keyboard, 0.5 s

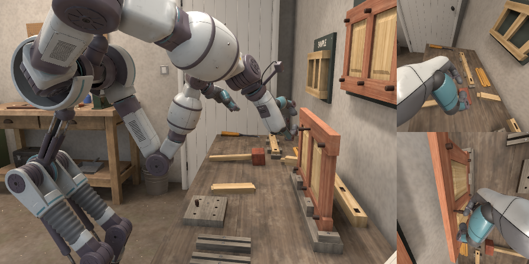R 305 177 919, 77 23 59, -2 94 -35, 12, tips 24 36 133, 26 81 135, 9 54 92. L 180 208 1337, 69 68 -26, -19 -18 -97, 12, tips 24 -35 133, 26 -81 136, 9 -54 93. Base. Camera 466, -1 22 98, 100 2 0

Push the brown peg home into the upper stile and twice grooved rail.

R> d26 r2 s3 L> x1
